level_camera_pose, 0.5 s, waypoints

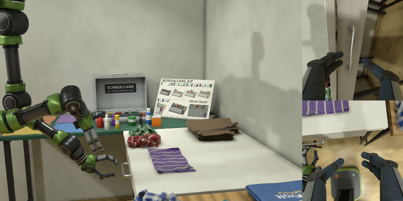R -216 394 1238, 37 93 5, 14 -1 -99, 42, tips 0 -30 145, 12 29 146, -12 29 146. L -196 589 1507, 95 28 13, -27 96 -4, 45, tips 0 32 146, 12 -30 147, -12 -31 147. Base. Camera 1326, 0 17 99, 100 2 0
R446598560537593505514499401042t500500500i500500500m500500500 L451647627595528513473596496045t500500500i500500500m500500500 B500500500

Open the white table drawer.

R446598560537593505514499401041 L464650629595527513473596497046
